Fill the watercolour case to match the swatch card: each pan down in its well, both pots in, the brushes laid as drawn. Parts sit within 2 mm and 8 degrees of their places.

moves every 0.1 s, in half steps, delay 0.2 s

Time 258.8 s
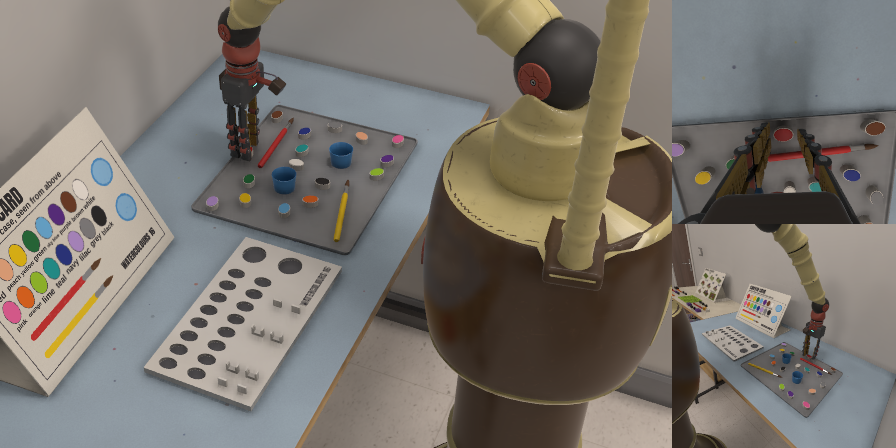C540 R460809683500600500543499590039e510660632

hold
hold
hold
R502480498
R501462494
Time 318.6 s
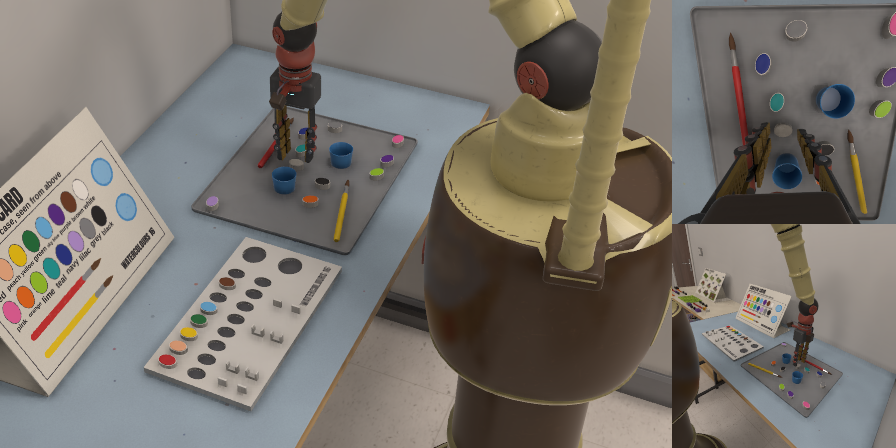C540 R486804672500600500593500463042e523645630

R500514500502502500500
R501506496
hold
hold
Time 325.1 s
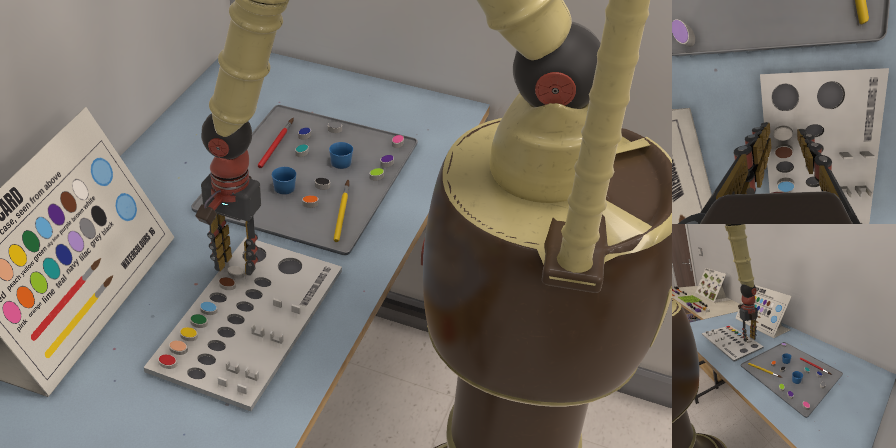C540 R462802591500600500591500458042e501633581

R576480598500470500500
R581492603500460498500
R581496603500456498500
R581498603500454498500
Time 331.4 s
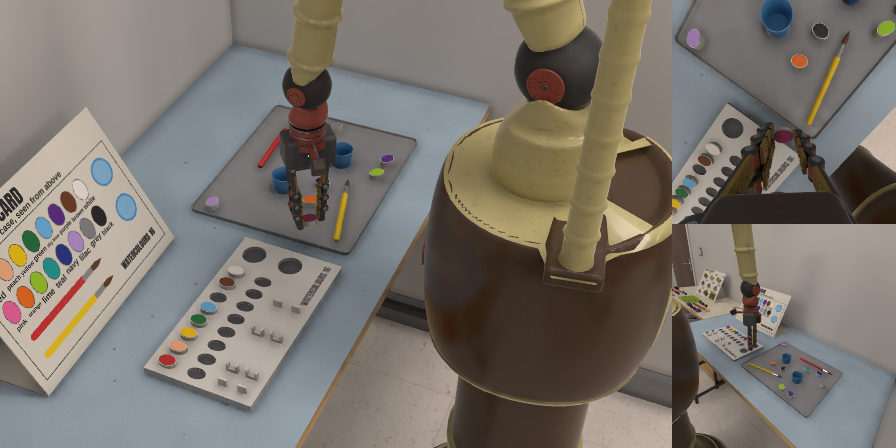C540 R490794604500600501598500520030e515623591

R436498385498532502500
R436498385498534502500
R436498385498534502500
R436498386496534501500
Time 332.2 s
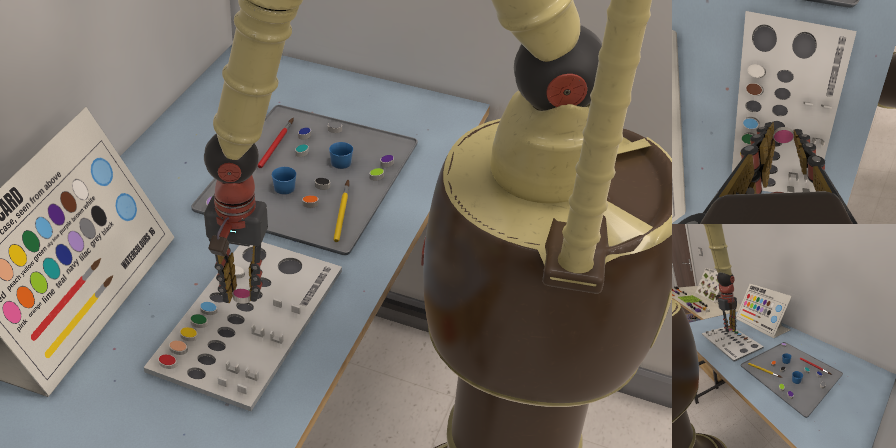C540 R462794555500600501596500471030e502627555

R442518398498518502500
R451532412498510502500
R469536444
R486530477
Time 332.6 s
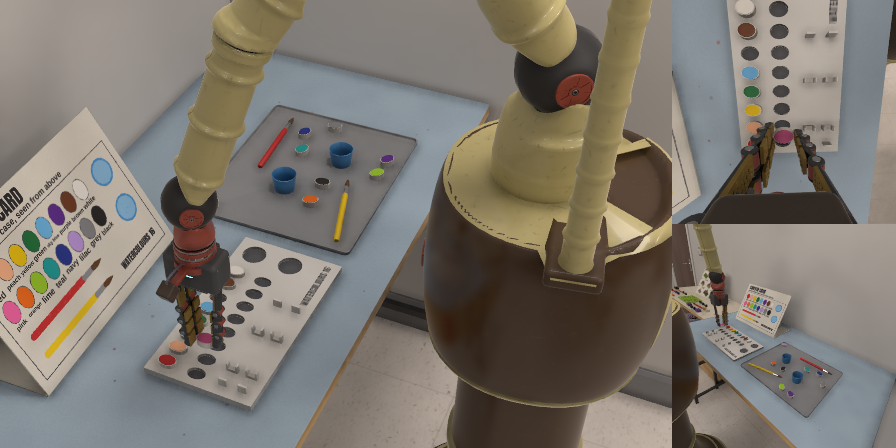C540 R450799533501600502591500458030e496635540

R497516495
hold
hold
hold
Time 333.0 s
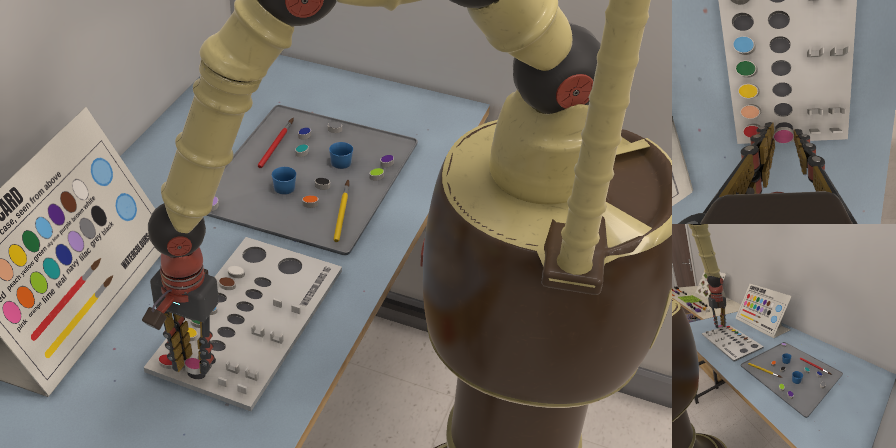C540 R448803530500600500591500458030e495639538

hold
hold
R502498502
R503498505
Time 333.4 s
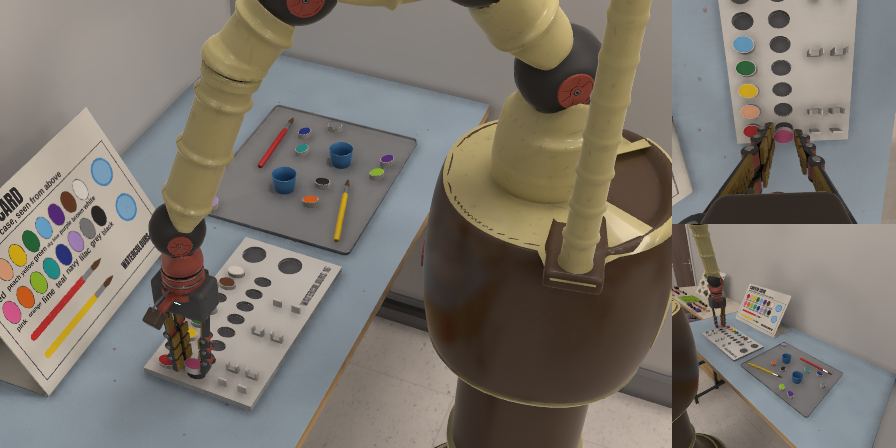C540 R448803529500600501591500458030e494639538

hold
hold
hold
R504504503
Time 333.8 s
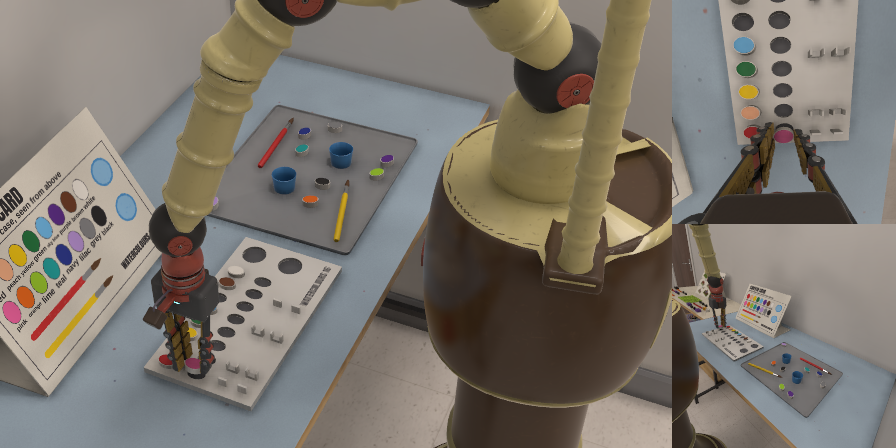C540 R448804530500600500591500458030e494639539

R505512503
R505516503
R502512502
R502508502
R502504500
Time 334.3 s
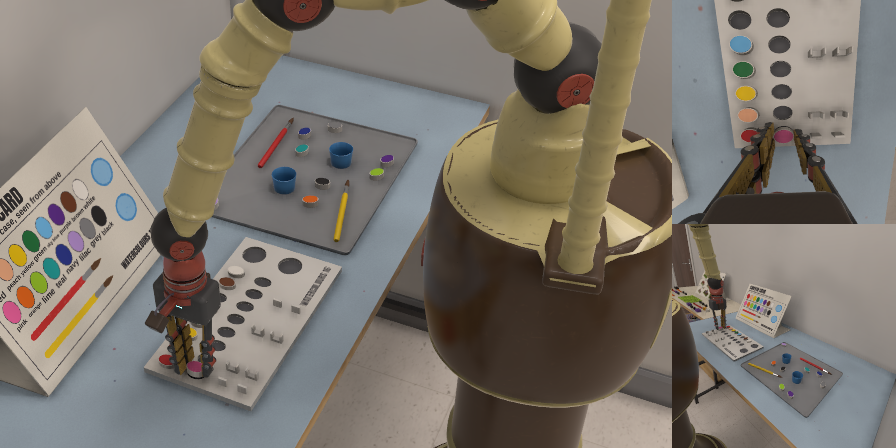C540 R448807530500600501591500458030e493642539

R502502500
hold
hold
R502496500
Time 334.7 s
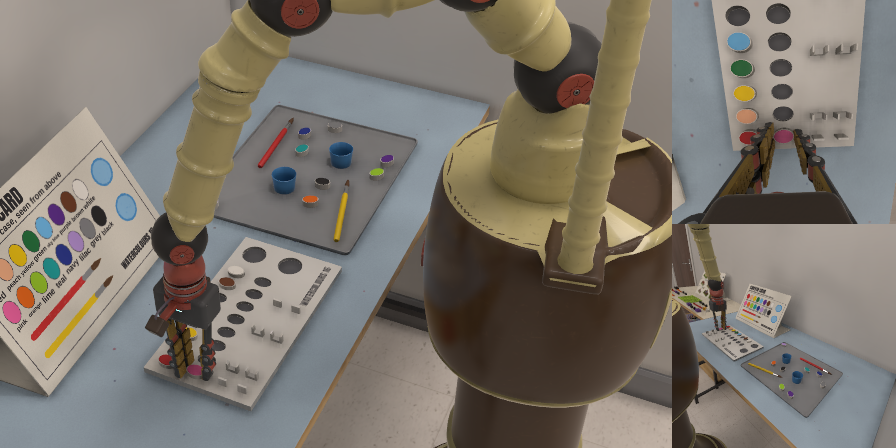C540 R448808530500600501591500458030e493643538

hold
hold
hold
R502496502500500500512
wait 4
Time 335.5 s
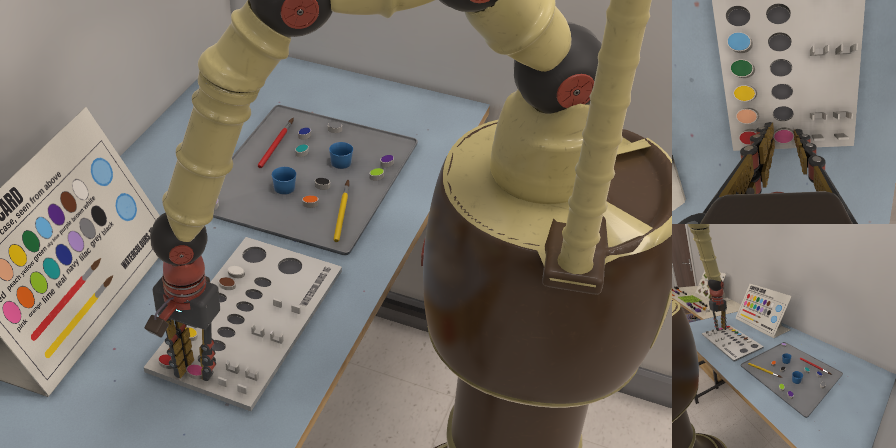C540 R448808530500600501591500458037e493643538

hold
R504492501
R504478501
R506460509
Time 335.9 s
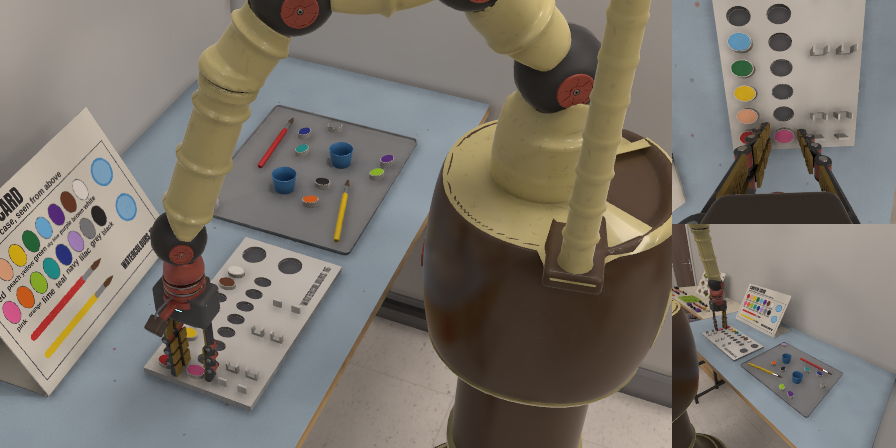C540 R448808530500600501591500458042e493643538

R516448532
R528448561498498500500
R540460594498494500500
R547474616500488500500
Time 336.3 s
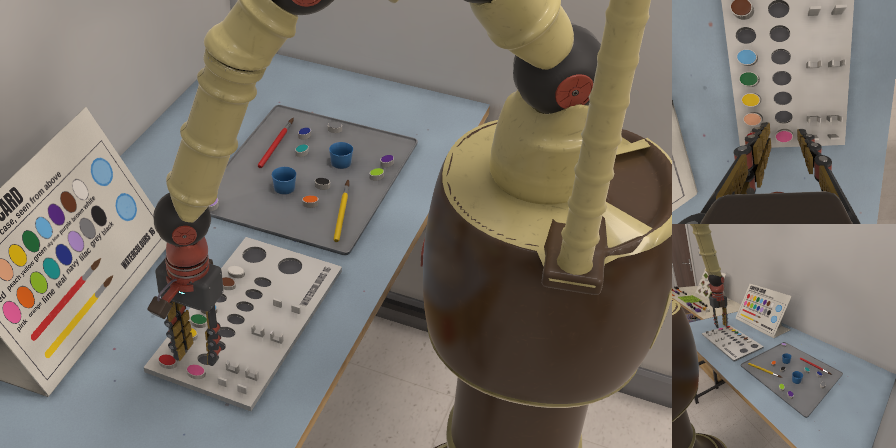C540 R451798537500600500591500458042e497634544

R550488625500484500500
R552496623502484500500
R552498623502484498500
R554498624502482498500
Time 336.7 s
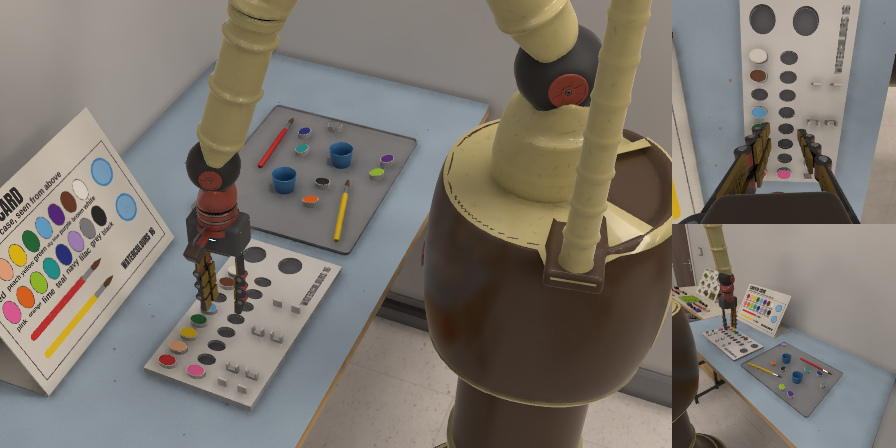C540 R461795563499600499595500468042e501628561

R553498626502482500500
R552498625502482500500
R552498625502482498500
R552498625502482498500
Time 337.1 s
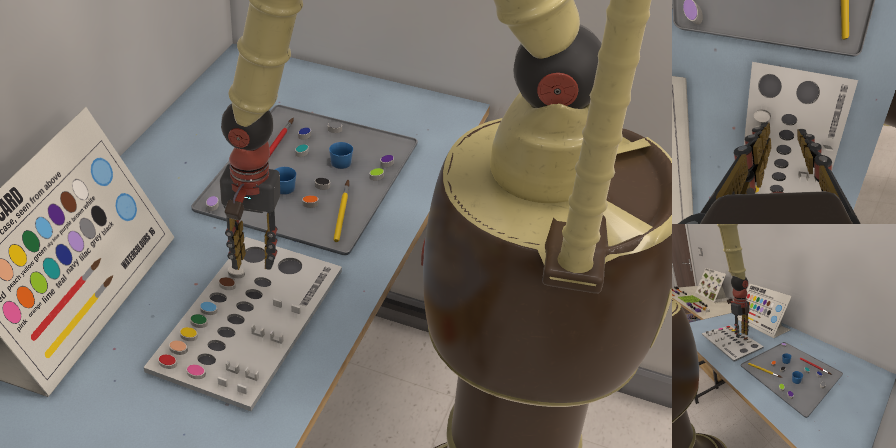C540 R472795589499600499598501481042e507626580

R552498625502482498500
R552500625502484498500
R552502625502484500500
R550508621502484500500
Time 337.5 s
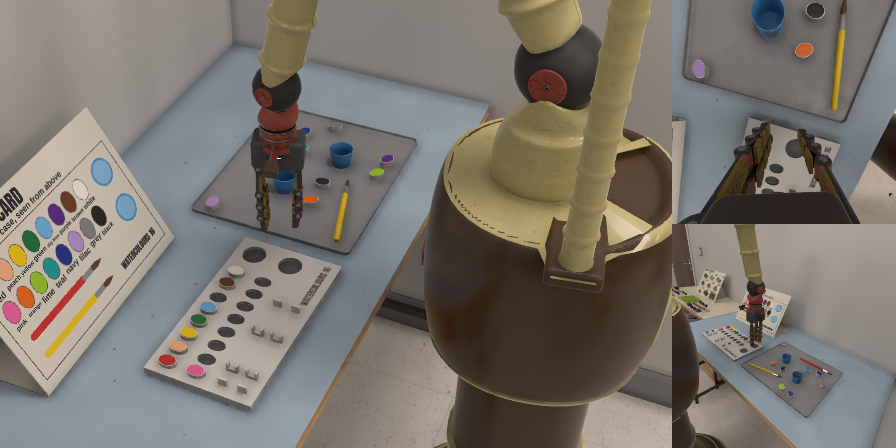C540 R483795616500600499600500494042e514627598

R546520612504488499500
R538530590504494499500
R522532554
R510526522
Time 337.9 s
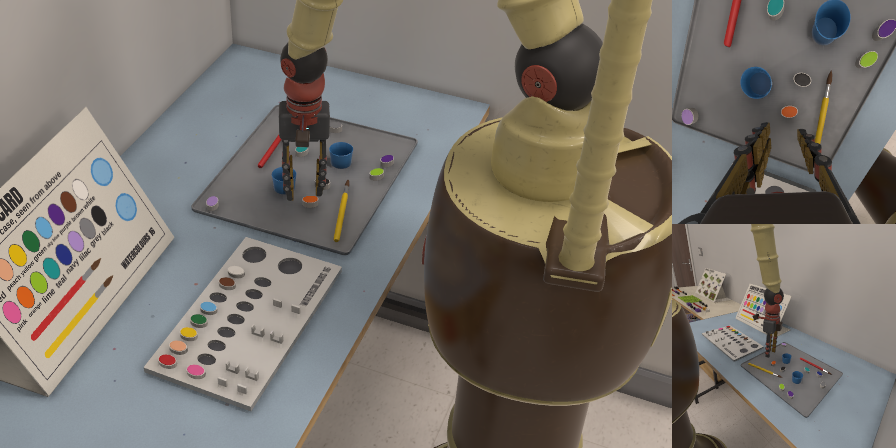C540 R493800639499600499600501502042e521632614

R503512505
hold
R500496498
hold
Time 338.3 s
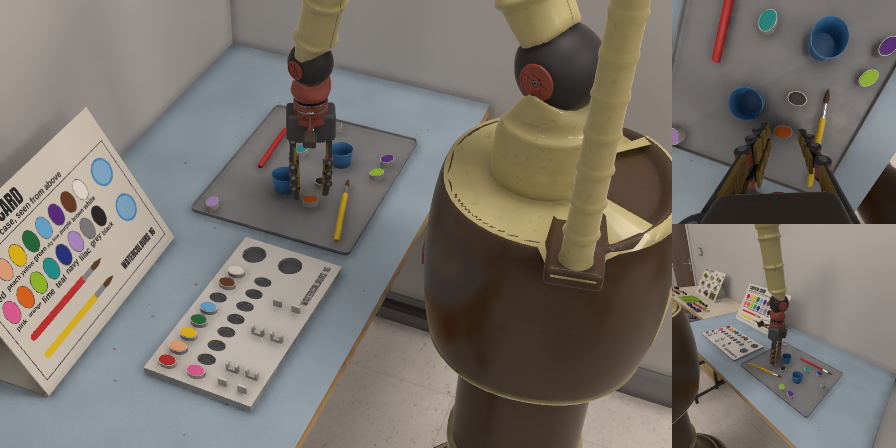C540 R494804642500600500600500502042e521635617

hold
hold
R501498496
hold
hold
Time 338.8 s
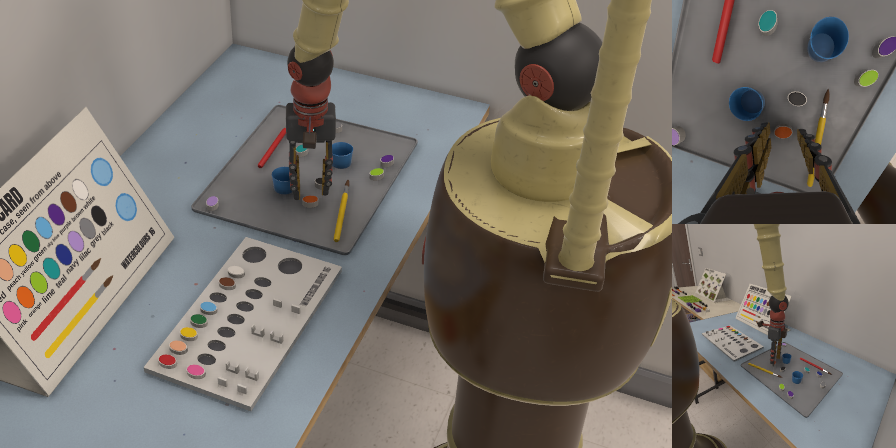C540 R494804643500600500600500502042e521635617

R500496498
hold
hold
R500506498500498500500
R500518498500494500484
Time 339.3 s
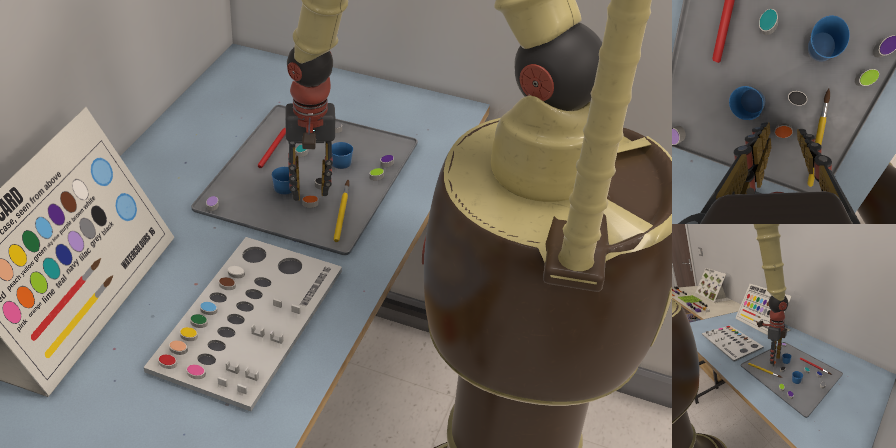C540 R494804642500600500600500502042e521635617

R502522498
R502516498
R502508498
R500500498
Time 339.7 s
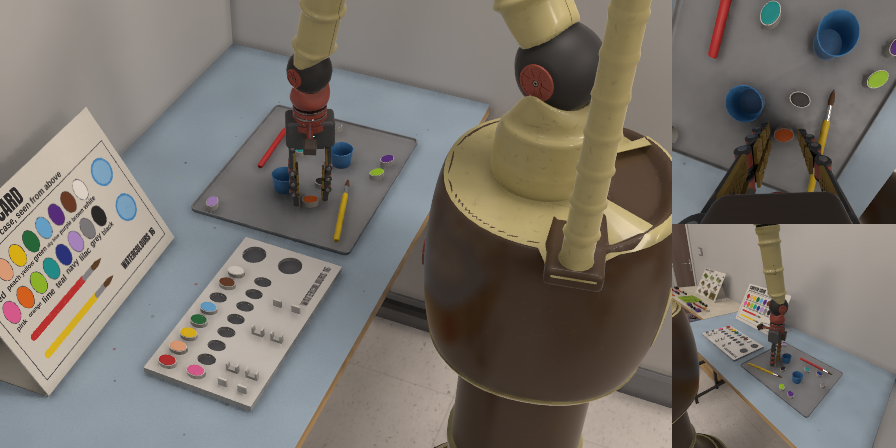C540 R494808642500600500600500505039e520639618

hold
hold
hold
hold
R502482498
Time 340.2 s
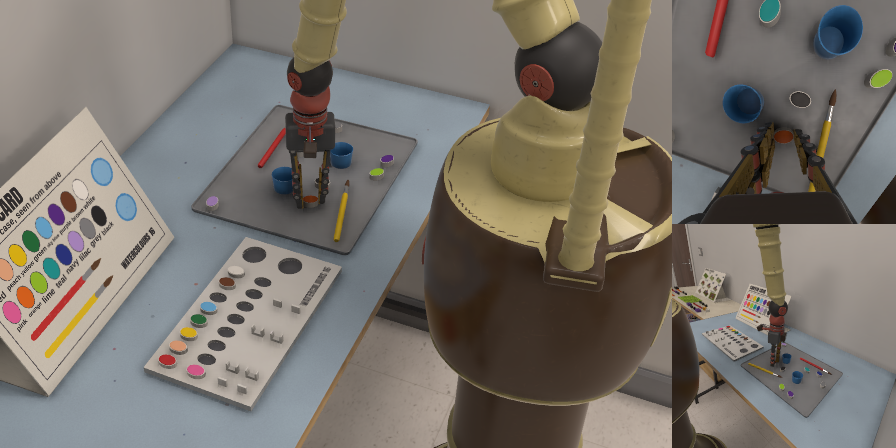C540 R494809642500600500600500505030e520640618

R501464494
R494446480
R487440456500502500500
R473446425500506500500
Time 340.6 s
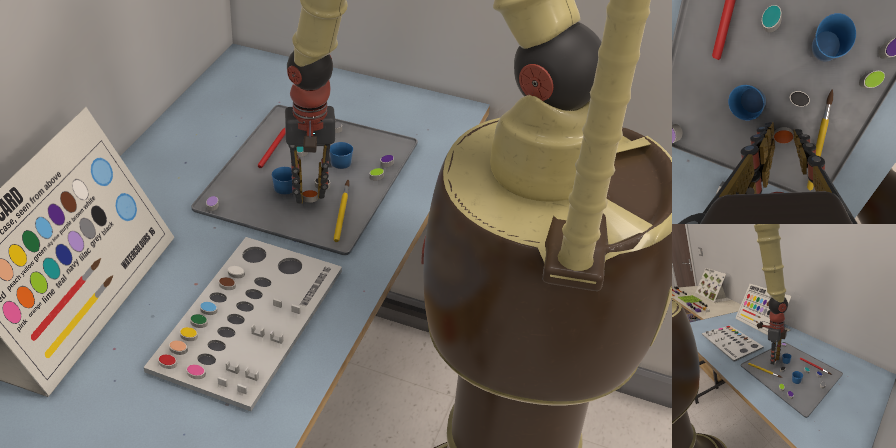C540 R493803641499600500600501505030e521634615

R462462398498510498500
R455480384498516498500
R453492382498518500500
R454496380498518502500
